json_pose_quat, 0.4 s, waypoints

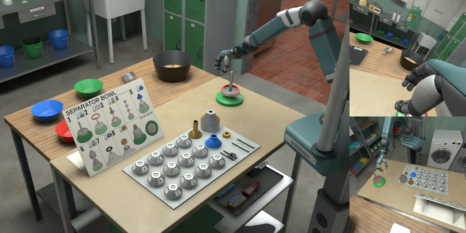R 660 187 240, 12 28 -95, 99 -7 10, 32, tips 15 23 124, 23 70 126, 7 71 125. Base. Camera -883 1121 1158, 76 -34 -55, -41 -91 0
{"arm": {"position": [0.660, 0.187, 0.240], "rotation": [0.063, -0.718, -0.679, -0.140], "gripper": 0.032, "thumb": [0.015, 0.023, 0.124], "index": [0.023, 0.070, 0.126], "middle": [0.007, 0.071, 0.125]}, "base": [0.000, 0.000, 0.000]}

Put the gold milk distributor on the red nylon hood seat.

{"arm": {"position": [0.579, 0.299, 0.175], "rotation": [0.035, -0.577, -0.814, -0.059]}}
